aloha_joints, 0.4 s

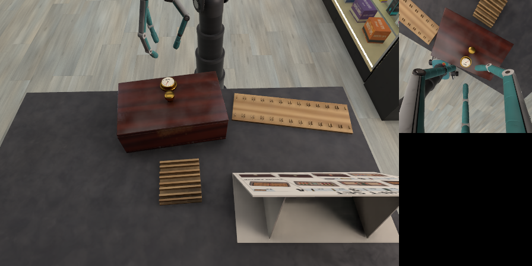R joints 65 96 -49 134 -78 100 -21, 266 -344 1124, 0 0 -100, -49 -87 0, 56, tips 0 -34 199, 30 17 200, -29 17 199. Torso joints 436. Base. Camera 775 -543 1541, -45 27 -85, 54 84 -2
[1.130, 1.670, -0.848, 2.332, -1.354, 1.743, -0.368, 0.32, 0.000, -0.034, 0.199, 0.030, 0.017, 0.200, -0.029, 0.017, 0.199, 0.436, 0.000, 0.000, 0.000]

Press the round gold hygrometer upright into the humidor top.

done
